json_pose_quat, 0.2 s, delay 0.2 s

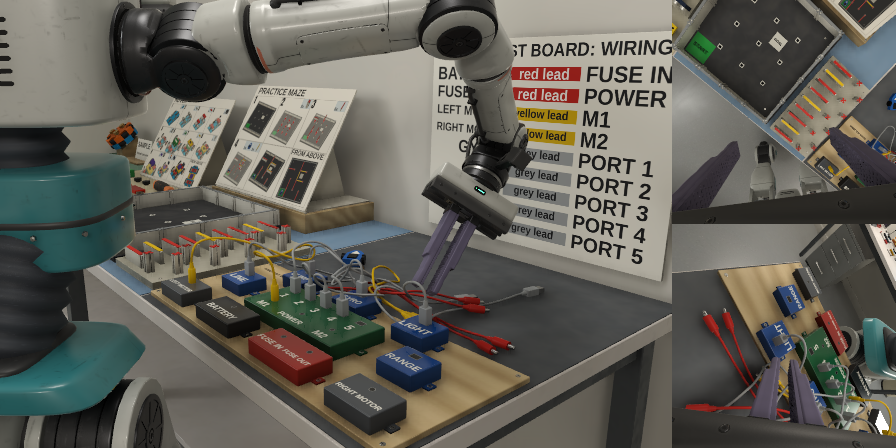R 111 -537 70, -53 47 -71, 4 85 53, 13. L 439 -43 330, 0 0 -100, 0 -100 0, 128. Base. Camera -709 -447 364, 97 4 -25, 4 -100 0
{"right": {"position": [0.111, -0.537, 0.070], "rotation": [0.270, 0.057, -0.922, -0.271], "gripper": 0.013}, "left": {"position": [0.439, -0.043, 0.330], "rotation": [0.000, 1.000, 0.001, 0.000], "gripper": 0.128}, "base": [0.000, 0.000, 0.000]}

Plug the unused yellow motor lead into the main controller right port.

{"right": {"position": [0.116, -0.527, 0.063], "rotation": [0.347, -0.244, -0.891, -0.159], "gripper": 0.005}}
